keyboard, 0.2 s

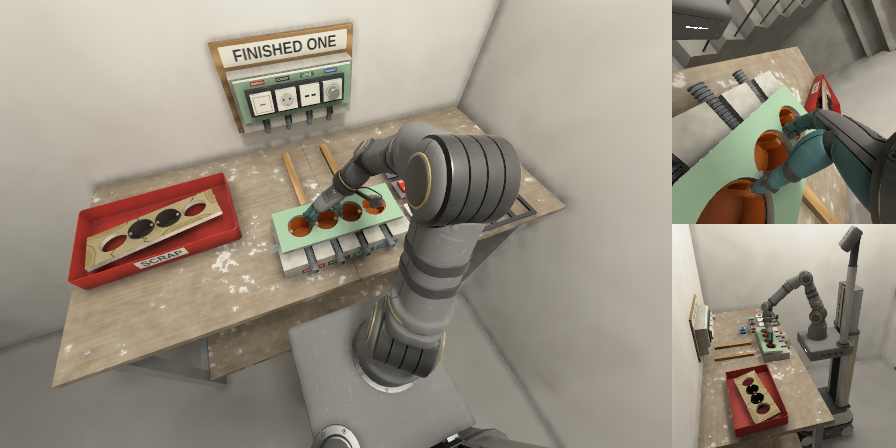R -28 568 414, -4 99 14, -94 1 -34, 69, tips 13 -3 105, 20 80 107, 6 79 105. Base. Camera 642, 0 82 57, 100 0 0

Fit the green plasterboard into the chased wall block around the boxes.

> thumb 1 -17 -2 index 0 7 -1 middle 0 11 0
